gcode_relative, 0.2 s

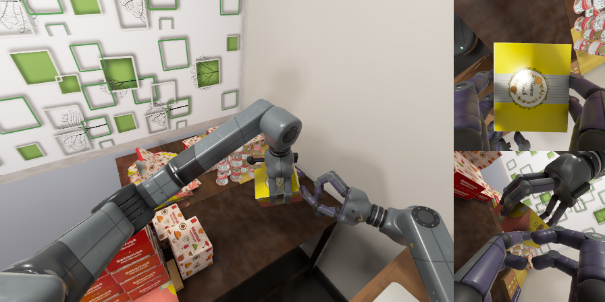R 648 -106 322, 36 93 -6, 40 -9 91, 0, tips 0 -3 177, 22 14 130, -22 13 130, -22 -13 130. L 660 -14 307, 23 -8 -97, 96 21 21, 112, tips 22 69 177, 22 -62 177, -22 -62 177, -22 68 176. Camera 134 23 821, 77 21 -60, 26 -97 0

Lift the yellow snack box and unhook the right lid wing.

T1 G91 G1 X0.7 Y-2.7 Z0.4
T2 G91 G1 X0.0 Y0.0 Z0.0 A0.0 B0.0 C0.0 S97.3
T2 M100 (index) 0.0 -1.5 -0.2
T2 M100 (middle) 0.0 -1.2 -0.2
